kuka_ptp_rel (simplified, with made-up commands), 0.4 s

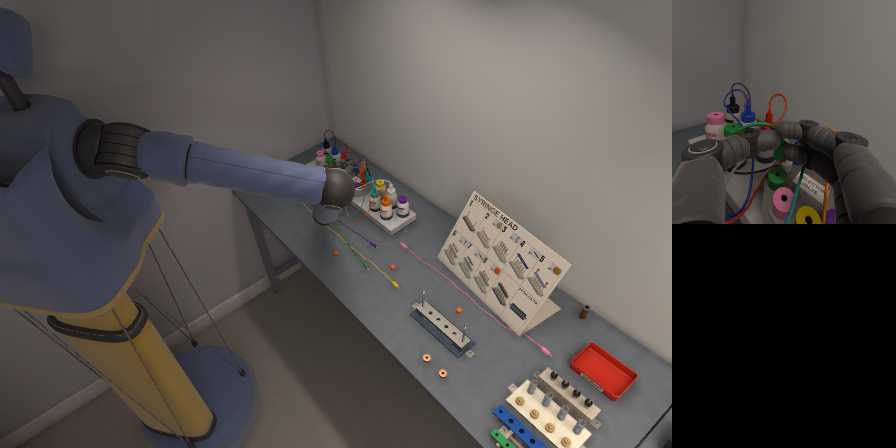R joints 35 69 -91 92 52 -18 159, 793 -610 163, 99 -6 -12, -5 -100 7, 0, tips 0 -16 161, 15 -1 159, -15 9 161. Torso joints 927. Base. Camera -763 -1083 1402, 67 24 -70, 23 -97 -10

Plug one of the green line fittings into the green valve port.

PTP_REL {A1 -0.56, A2 -0.88, A3 0.17, A4 -1.39, A5 0.35, A6 0.58, A7 0.64}
